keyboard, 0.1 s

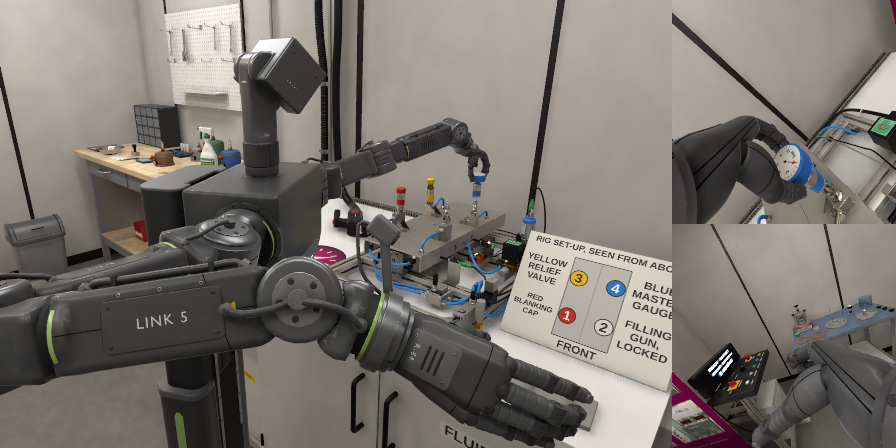R 163 246 332, 79 43 44, 48 0 -88, 81, tips 13 -10 103, 18 89 104, 3 90 105, -11 90 102, -24 88 86. L 471 346 1479, 15 98 10, -81 18 -55, 43, tips 13 -8 105, 20 -65 105, 6 -64 105, -9 -36 47, -18 -35 42. Base. Camera 650, 0 33 94, 100 0 0

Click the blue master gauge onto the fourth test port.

L> f6 x15
